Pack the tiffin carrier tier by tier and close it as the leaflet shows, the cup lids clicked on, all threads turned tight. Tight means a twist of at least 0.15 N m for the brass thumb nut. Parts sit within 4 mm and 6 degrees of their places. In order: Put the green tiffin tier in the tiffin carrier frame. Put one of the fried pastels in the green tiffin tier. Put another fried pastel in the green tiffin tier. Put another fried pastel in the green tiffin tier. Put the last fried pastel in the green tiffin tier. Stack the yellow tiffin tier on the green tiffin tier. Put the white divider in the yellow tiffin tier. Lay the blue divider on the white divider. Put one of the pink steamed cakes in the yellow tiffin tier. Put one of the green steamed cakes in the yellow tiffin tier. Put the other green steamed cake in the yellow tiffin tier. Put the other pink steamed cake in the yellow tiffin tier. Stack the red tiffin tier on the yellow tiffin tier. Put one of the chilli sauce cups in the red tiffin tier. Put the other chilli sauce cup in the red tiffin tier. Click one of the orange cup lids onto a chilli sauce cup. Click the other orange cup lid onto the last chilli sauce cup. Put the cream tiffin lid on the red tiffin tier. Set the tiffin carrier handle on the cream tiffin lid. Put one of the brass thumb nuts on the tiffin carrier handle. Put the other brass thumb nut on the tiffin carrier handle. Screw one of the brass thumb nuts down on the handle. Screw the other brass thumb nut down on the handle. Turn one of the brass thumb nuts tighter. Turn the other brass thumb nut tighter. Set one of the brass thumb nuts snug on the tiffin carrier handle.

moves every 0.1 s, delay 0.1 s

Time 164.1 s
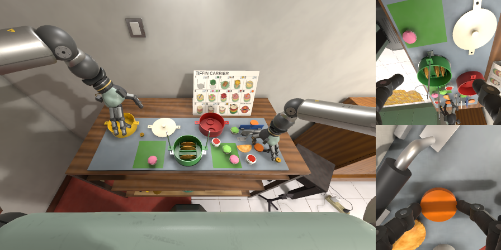C552 R603665339500600500571500429047t500467645i523589639m500532646r477588640e630553283 L439604343538593497524494597095t500557645i523398630m500444646r477398629e372526282 E500552

R498489471
R498493464
R498498465
R498505476
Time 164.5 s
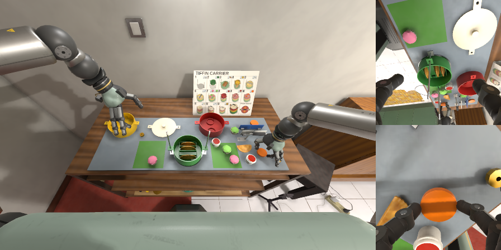C552 R602661327500600500571500429047t500467645i523587640m500532646r477587640e635552274 L439604343538593497524494597095t500557645i523398630m500444646r477398629e371526282 E500552

R499510488
R499511495
R499510498
hold
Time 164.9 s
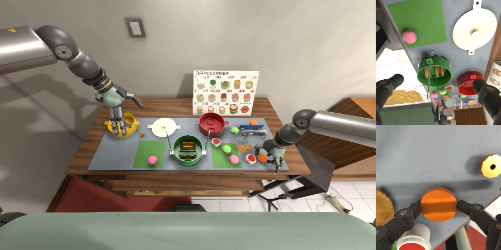C552 R602666323500600500571500429047t500467645i523587640m500532646r477587640e636553271 L439604344538593497524494597095t500557645i523398630m500444646r477398629e372526282 E500552

R500501499
hold
hold
Rm500495500
Rt500501500m500498500 L500499499
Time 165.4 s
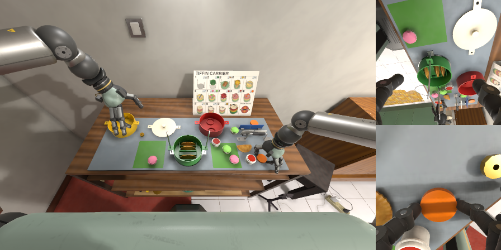C552 R602667323500600500571500429047t500467645i523587640m500532646r477587640e636554271 L439604344538593497524493597095t500557645i523398630m500444646r477398629e372526282 E500552

Rt500499500m500501500
hold
Rt500499500m500501500
Rt500499500m500502500
Rt500497500m500503500
Rm500504500
hold
R500499499t500499500
Rm500503501
R500495499
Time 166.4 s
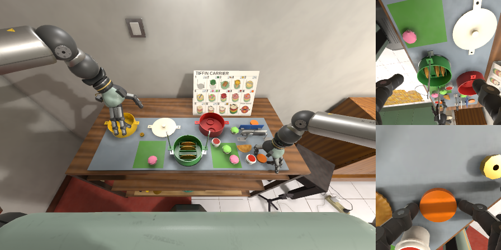C552 R602667323500600500571500429055t500463645i523587640m500536646r477587640e636554271 L439603343538593497524494597095t500557645i523398630m500444646r477398629e372526282 E500552

R500490499
R499485499i500506497m500499500r500506496
R499482499t500499500i500510494r500510494
R500484499i500512492r500512492
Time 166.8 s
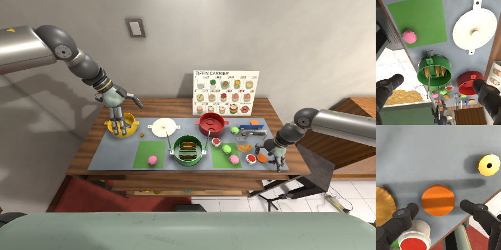C552 R602662322500600500571500429057t500463645i523590639m500537647r477590639e637553270 L439603343538593497524494597095t500557645i523398630m500444646r477398629e371526282 E500552

R500487500i500509493m500499500r500509493
Ri500506495r500506495
R500497499i500503497
Ri500504497
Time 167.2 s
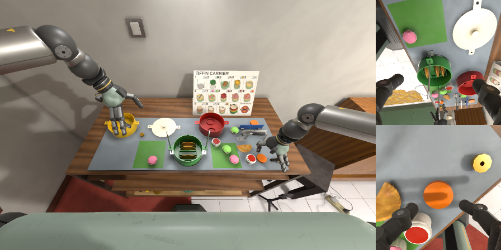C552 R602658323500600500571500429056t500463645i523600632m500536647r477601630e638552268 L439603343538593497524494597095t500557645i523398630m500444646r477398629e372526282 E500552

hold
R499499499500499500500t500498500m500501500
R497499501500497500500t500494500i500501499m500505500
R494499504500494500500t500491500m500508500
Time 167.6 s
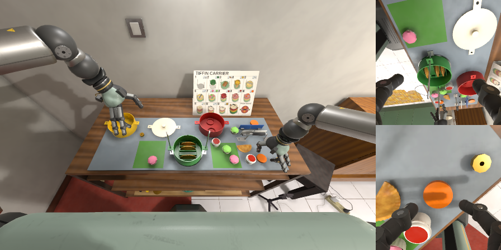C552 R602658323500600500572500430057t500462645i523603629m500537647r477602629e638552268 L439603343538593497524494597095t500557645i523398630m500444646r477398629e372526282 E500552

R490498508501488500500t500489500m500511500e494494513
R485497512501482501500t500488500m500512500
R481496515500476500500t500487500m500512500
R478496518500471500500m500509500
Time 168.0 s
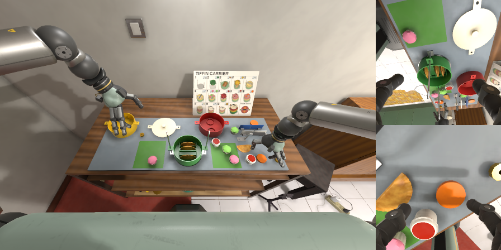C552 R597657327499600500585501447081t500451645i523603629m500549647r477602629e635550273 L439604343538593497524493597095t500557645i523398630m500444646r477398629e372526282 E500552

R476496520500470500500
R476496520501470501500
R480496518501474501500
R484497513501479500500
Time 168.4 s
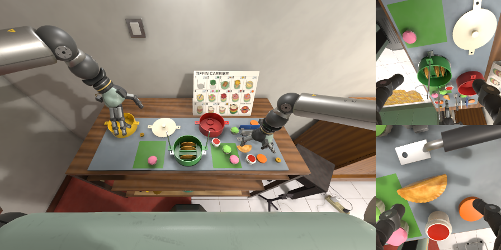C552 R587656336499600500599501489094t500444645i523603629m500556647r477602629e629549284 L439604343538593497524494597095t500557645i523398630m500444646r477398629e372526282 E500552

R489498509501485500500
R493498505500491500500
hold
hold
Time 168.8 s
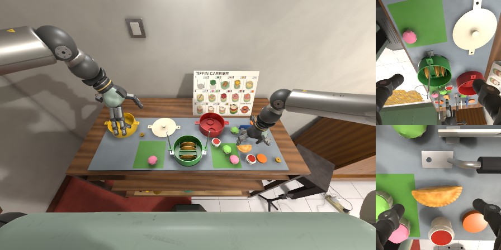C552 R582655340499600500600501509095t500443645i523603629m500556647r477602629e625548290 L439604343538593497524494597095t500557645i523398630m500444646r477398629e372526282 E500552

hold
R500504499
R500509500
R500516500e495504507
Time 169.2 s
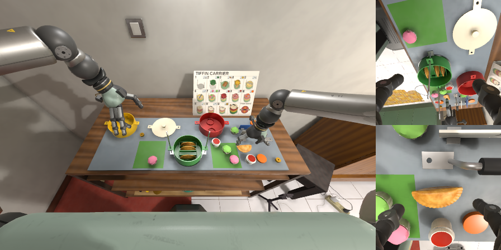C552 R582657340499600500600501509095t500443645i523603629m500556647r477602629e624548290 L439604343538593497524493597095t500557645i523398630m500444646r477398629e372526282 E500552

R500520499
R500517499
R499511499
R500508499
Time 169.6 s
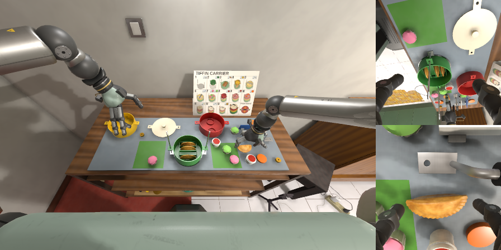C552 R582664340499600500600501509095t500443645i523603629m500556647r477602629e622550292 L439604343538593497524494597095t500557645i523398630m500444646r477398629e372526282 E500552

R500507499
hold
hold
R500500499
hold
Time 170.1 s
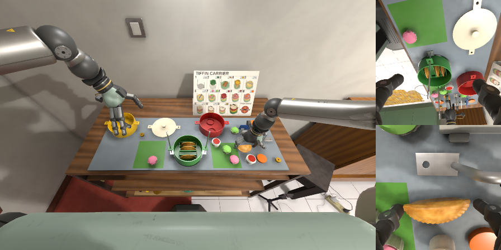C552 R582666340499600500600501509095t500443645i523603629m500556647r477602629e622552293 L439604343538593497524493597095t500557645i523398630m500444646r477398629e372526282 E500552

Rt500504500m500499500
Rt500507500m500495500
Rt500506500
Rt500503500m500495500
Rm500495500
Rt500501500m500494500
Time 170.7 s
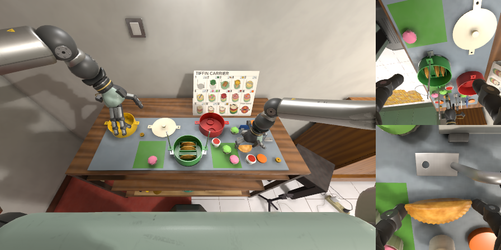C552 R582667340499600500600501509087t500448645i523603629m500552646r477602629e622552293 L439604343538593497524494597095t500557645i523398630m500444646r477398629e372526282 E500552

Rt500502500m500494500
Rt500503500m500494500
Rt500499500m500498500
Rt500503501i500497503m500493501r500498501
Ri500494505r500496503
Rt500505500i500494505m500492500r500495504
Ri500495504m500493500r500494505
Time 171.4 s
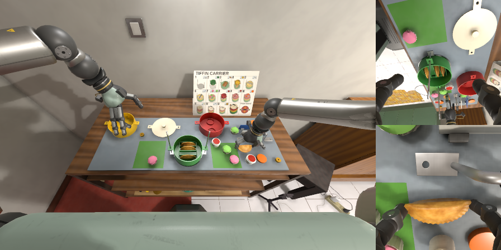C552 R582666340499600500600501509082t500449645i523600631m500549646r477600631e622552293 L439604343538593497524494597095t500557645i523398630m500444646r477398629e372526282 E500552

Ri500494504r500494505
Ri500495504r500494505
R500499499i500495503m500493500 Lt500498500m500503500
R500493499i500496503r500498501 L503498499502503499500t500495500m500506500
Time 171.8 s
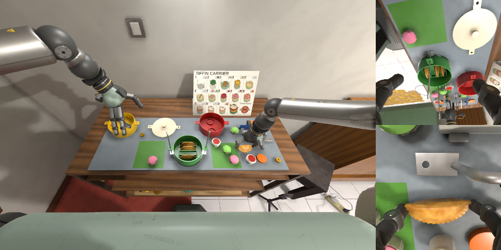C552 R582666340499600500600501509081t500450645i523593636m500548646r477594636e622552293 L439604343538593497524494597095t500557645i523398630m500444646r477398629e372526282 E500552

R500485499500500501500i500498501r500502499 L508496499506506498500t500491500m500510500
R497473500500502502500i500497501 L514493498511511496500t500489500m500511500
R492462501501504503500 L521490498515517493500t500491500m500512500
R486451501500507505500 L527487498520522492500t500493500m500512500
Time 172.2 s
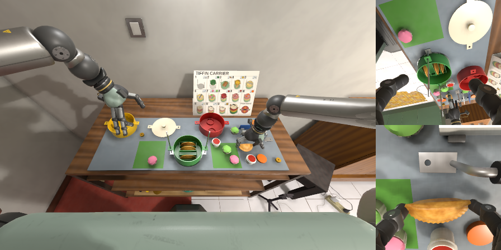C552 R582660340498600500600502507081t500450645i523589639m500548646r477591639e623549291 L442602343540591501533485593080t500550645i523398630m500453646r477398629e370526280 E500552

R482444501500509506500 L530486499523524492500t500494500m500512500
R481441502500510507500e503479492 L532486499524524492500t500494500m500512500
R480440503500511507500e502478493 L532487499526524492500t500493500m500512500
R480441503499511507500e501479494 L532486499527523493500t500491500m500511500
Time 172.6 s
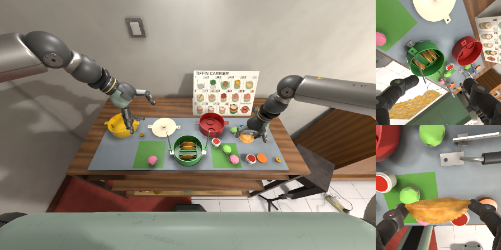C552 R575637341489599502599511495081t500450645i523588639m500548646r477592638e627541286 L456597344553584513558453567059t500543645i523398630m500467646r477398629e367529277 E500552

R480441502499510507500 L531486499528522495500t500489500m500506500
R481441502500510507500e498477494 L531486499529521496500t500488500m500504500e498504499
R480442502500511508500e497475494 L532486499529519496500t500488500m500504500e500503501
R473446503499514510500e497482497 L531487499529518497500t500495500m500501500
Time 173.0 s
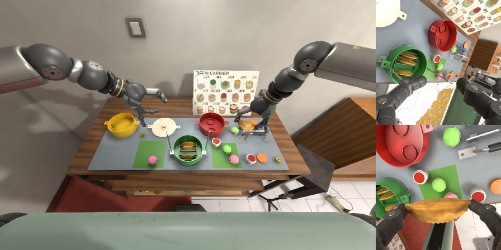C552 R566611343479598505595521479081t500450645i523588639m500548646r477592638e627532283 L470590344566571526569430519039t500533645i523398630m500477646r477398629e365531275 E500552

R465455504498517513500e497491500 L529489499527516498500t500497499i500502502m500507499r500502502
R456474507496521518500 L527495502521512498500t500499500i500499500m500501500r500500499
R448491508493525521500 L525502505514508498500t500495500
R444499508491527523500 L521506506507504499500
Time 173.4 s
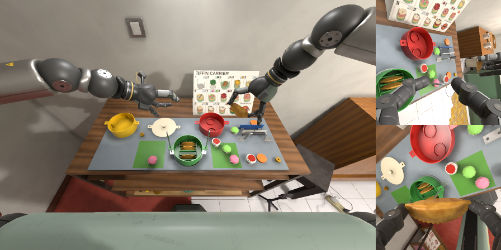C552 R551593345462592510581538455081t500450645i523588639m500548646r477592638e627528282 L483586345575557534566429475028t500527645i523398630m500481646r477398630e367533278 E500552

R443502508489526524500 L514507505t500499500m500501500
R444505507487524525500 L506504501t500497499i500501501m500506499r500498498
R443508506486523525500 Lt500499500i500499499m500499500r500496496
R449509506487519523500 Lt500497500i500499499m500502500r500496496
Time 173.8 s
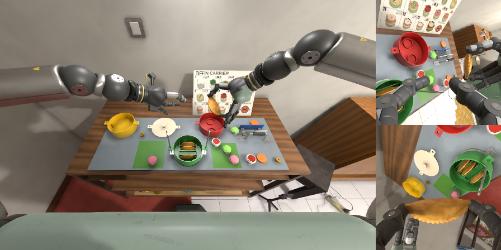C552 R525593349437577515542549423081t500450645i523588639m500548646r477592638e626537286 L489589347576554535564430468024t500524645i523399630m500482646r477402633e370534283 E500552

R456509505489516520500 Lt500499501m500497501r500496496
R470508504492512514500 Li500498498
R482505502495507509500
R492502500498503505500
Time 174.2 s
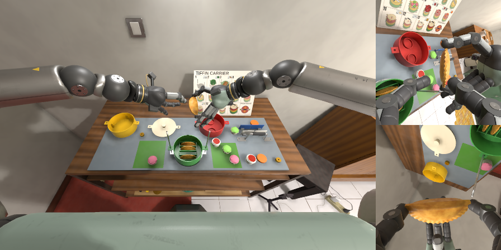C552 R507597352423560520509541409081t500450645i523588639m500548646r477592638e623548291 L489589347576554535564430468023t500522645i523399631m500481646r477402634e370534283 E500552

Lm500499500r500496496
hold
hold
hold
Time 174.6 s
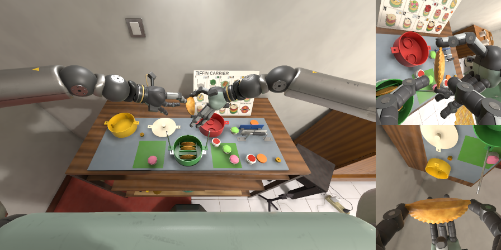C552 R504597352421557521504540408081t500450645i523588639m500548646r477592638e623550292 L489589347576554535564430468025t500522645i523399631m500480647r477403634e370534283 E500552

Lr500496497
L500500500
L499500500
Lr500496496
hold
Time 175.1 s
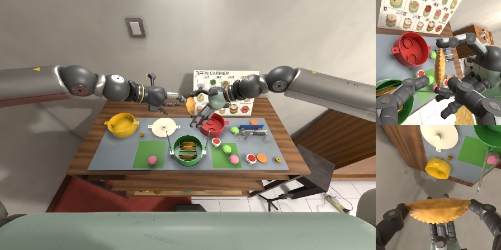C552 R504597352421557521504540408081t500450645i523588639m500548646r477592638e623550292 L489589348576554535564430468025t500522645i523399631m500480647r477401632e370534283 E500552

L500499498r500496497
Lr500497498
L503500498r500496497
L507502498r500499499
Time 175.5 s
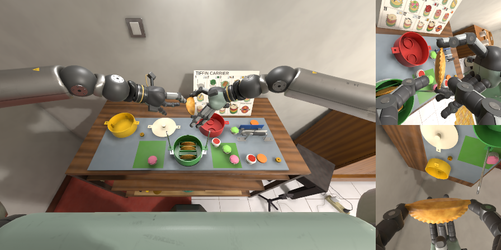C552 R504597352421557521505540408081t500450645i523588639m500548646r477592638e623550292 L489589347576554535564430468025t500522645i523399631m500480647r477398630e370534283 E500552

L510504498499500500500
L512506500499499500500
L513507502
L510506502
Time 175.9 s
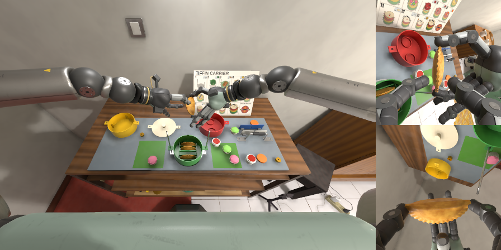C552 R504597352421557521504540408081t500450645i523588639m500548646r477592638e623550292 L494591348576555535564430470025t500522645i523399631m500480647r477398629e373534287 E500552

L506504501
L502501500500500499500
hold
L500499499500500500500
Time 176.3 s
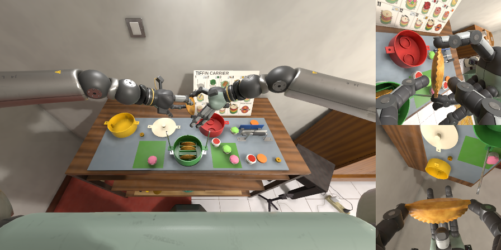C552 R504597352421557521505540408081t500450645i523588639m500548646r477592638e623550292 L496593348576554535564429470025t500522645i523399631m500480647r477398629e375535290 E500552

hold
hold
Lt500495500i500498498m500503500
Lt500494500m500505500
Lt500494499m500505500
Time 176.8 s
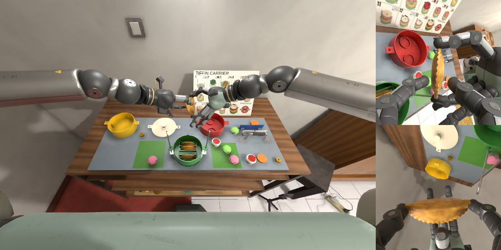C552 R504597352421557521504540408081t500450645i523588639m500548646r477592638e623550292 L496593349576554535564429470024t500521645i523399631m500480647r477398629e375535290 E500552

Lt500494500i500498498m500505500
Lt500494500m500505500
Lt500495500m500505500
Lt500494500m500505500
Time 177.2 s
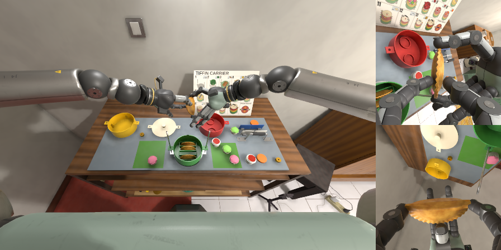C552 R504597352421557521505540408081t500450645i523588639m500548646r477592638e623550292 L496593349576554535564429470011t500514645i523400631m500486647r477398629e375535290 E500552

Lt500494500m500501500
Lt500497499i500498498m500505498r500501501
Lt500497498i500501500m500507497r500504503
R500499499 Lt500496498i500502502m500510496r500505505
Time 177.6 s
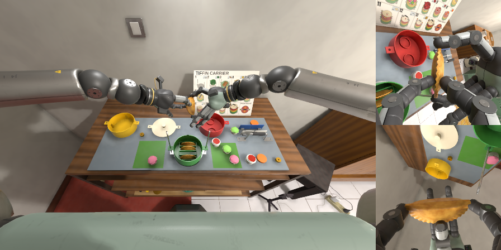C552 R504597352421557521504540408080t500450645i523588639m500548646r477592638e623550292 L496593349576554535564429470006t500511646i523400632m500487647r477398629e375535290 E500552

Li500502502r500506505
Li500501501m500508497r500506505
hold
hold
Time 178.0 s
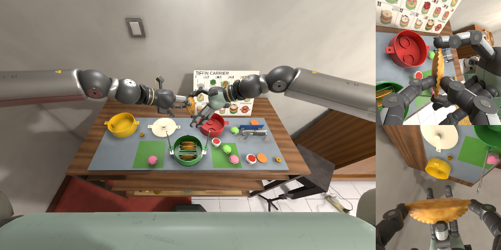C552 R504597352421557521505540408081t500450645i523588639m500548646r477592638e623550292 L496593349576554535564429470005t500511645i523403635m500488647r477404635e375535290 E500552

Rt500502500m500497500r500501499
Rt500501500m500500501r500501500
Rt500499500m500501500
Rr500501499 Lt500495498i500501501r500499499
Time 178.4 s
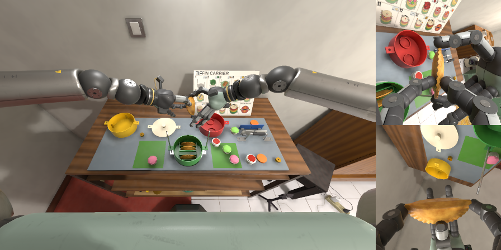C552 R504597352421557521505540408083t500449645i523588639m500549647r477592638e623550292 L496593349576554535564429470005t500511645i523404635m500488647r477407637e375535290 E500552

Rt500498500m500500499
Rt500498500m500501500r500498501 Lr500500499
Rt500495500i500501499m500505500r500499501 Lr500502501
Rt500494500i500507496m500506500r500506496 Lr500504502
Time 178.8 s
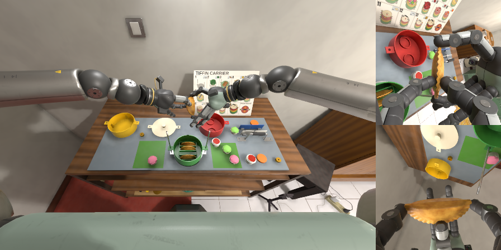C552 R504597352421557521505540408086t500447645i523588639m500551646r477591638e623550292 L496593349576554535564429470005t500511645i523405636m500488647r477407637e375535290 E500552

Ri500508495m500505500r500509493
Rt500497500i500508495
Rt500499500i500508494
Ri500507495r500504497
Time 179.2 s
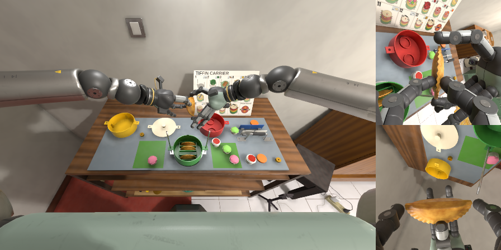C552 R504597352421557521505540408096t500443645i523596634m500556646r477597634e623550292 L496593349576554535564429470005t500511645i523405636m500488647r477411639e375535290 E500552

Ri500505496
Rr500504496
R502498498r500503497
R507495497i500502498
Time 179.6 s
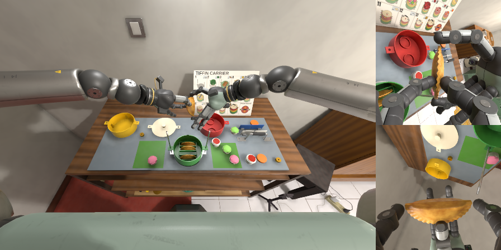C552 R504597352421557521505540408096t500443645i523601631m500556646r477600631e623550292 L496593349576554535564429470005t500511645i523405636m500488647r477411639e375535290 E500552

R514490495500500499500 L497497497
R522486493 L492493495
R530489492498500495500e512487484 L489490492497497501500
R540499492495499489500 L489490488491493503500e498485493
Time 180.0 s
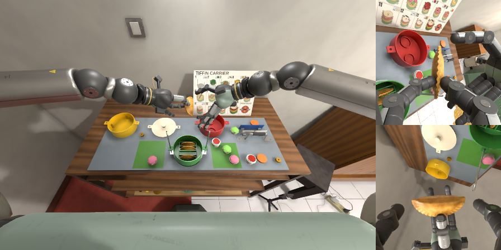C552 R512593350421558521505539408096t500443645i523600631m500556646r477602629e627548287 L494591347576555535564429471005t500511645i523405636m500488647r477411639e373535288 E500552

R547506493493498485500 L493493486483488505500e507477501
R553511494492497482500i500503497 L500497488477482506500e519472511
R555513493491497481500 L506501488474478508500
R557513493491497480500 L508501488473476509500
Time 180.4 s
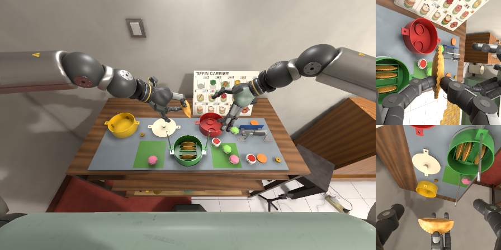C552 R534597348437576512515527405096t500443645i523600631m500556646r477602629e630542282 L492590343564569533572431505005t500511645i523405636m500488647r477411639e376527288 E500552

R552512493491497482500 L508500488475475509500
R544510494492497484500 L507499487477474510500
R533508495494498487500 L506498486479472510500
R521505496496499491500e493488506 L506498487480470511500e548474514
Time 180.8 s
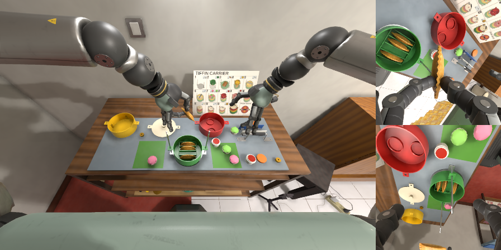C552 R555602345456590499524511403096t500443645i523600631m500556646r477602629e628536282 L494591337542587524569452555005t500511645i523405636m500488647r477411639e391514296 E500552

R511502497498499494500 L506507487483470512500e550480514
R504500498 L506522488486471512500e549493518
L505539489489473511500e548507522
L504553490492476511500
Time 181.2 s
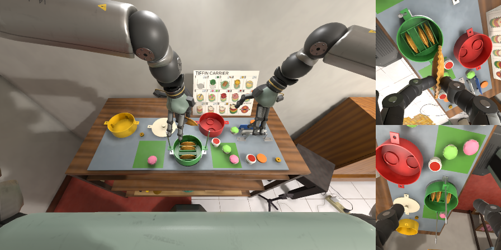C552 R559603344462593497525507403096t500443645i523600631m500556646r477602629e627533284 L497597332518597514542479588005t500511645i523405636m500488647r477411639e412506303 E500552

L503560491494478510500
L503563491495478510500
L503559492496481509500
L503552492496485507500e535532513
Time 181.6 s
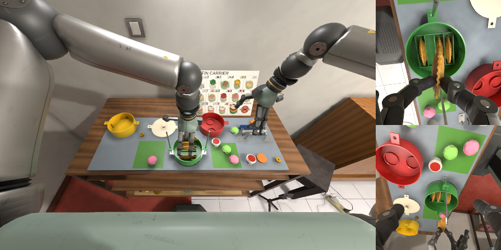C552 R559603344463593497525507403096t500443645i523600631m500556646r477602629e626533283 L498623328498600507512493599005t500511645i523405636m500488647r477411639e431517313 E500552

L502545494497489505500e527528509
L500538497e516527507
L499531498500498500500
L498522499
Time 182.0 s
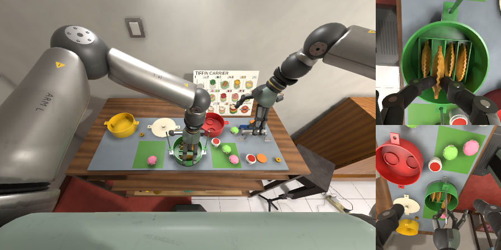C552 R559603344463593497525507403096t500443645i523600631m500556646r477602629e626533283 L499643326491600503499497600005t500511645i523405636m500488647r477411639e443530318 E500552

L499512499
L499504499
hold
L499499499
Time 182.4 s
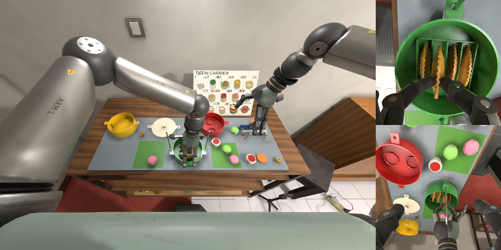C552 R559603344463593497525507403096t500443645i523600631m500556646r477602629e626533283 L499648326491600503499497600005t500511645i523405636m500488647r477411639e444535319 E500552

hold
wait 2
R498499499 L498499499
hold
R498499499
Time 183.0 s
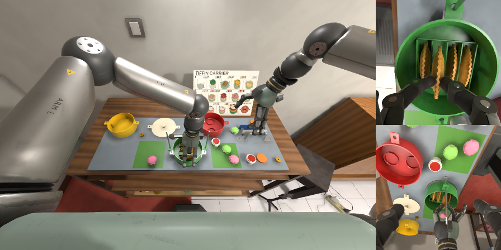C552 R559603344463593497525507403096t500443645i523600631m500556646r477602629e626533284 L499648327492600503499497600005t500511645i523405636m500488647r477411639e443535319 E500552

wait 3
L499501499500500501500
L499503499
L499504499499500501500
L499504500
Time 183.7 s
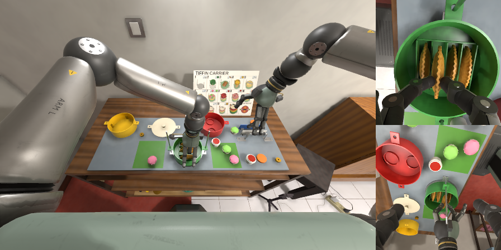C552 R559603344463593497525507403096t500443645i523600631m500556646r477602629e626533284 L499648327491600503499497600005t500511645i523405636m500488647r477411639e444536319 E500552

L498503500499500501500
L498503500
L499504499
L499504499
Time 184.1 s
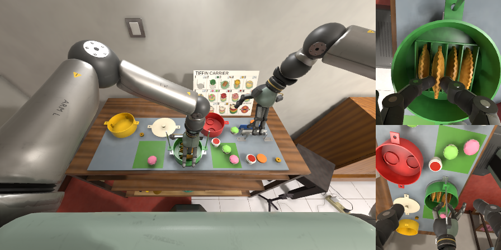C552 R559603344463593497525507403096t500443645i523600631m500556646r477602629e626533284 L499650327489599501499499600005t500511645i523405636m500488647r477411639e445537319 E500552

L499503499
L499503499
L499504499
L499504499
